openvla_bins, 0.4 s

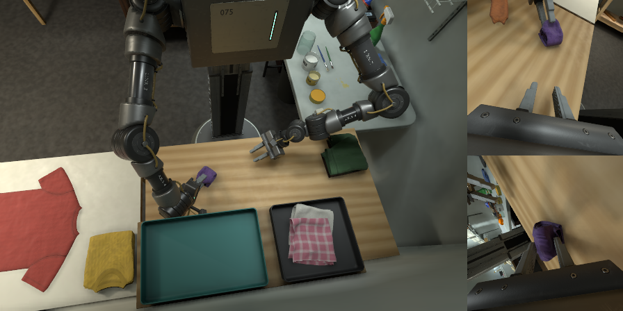R -130 105 1016, 36 -41 83, -33 78 53, 36. L 89 -1 1046, -72 45 53, -35 -89 28, 31. Base. Camera 1831, 5 -38 -92

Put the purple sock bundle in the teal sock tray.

125 130 126 117 145 157 83 128 128 128 128 128 128 72 128 128 128
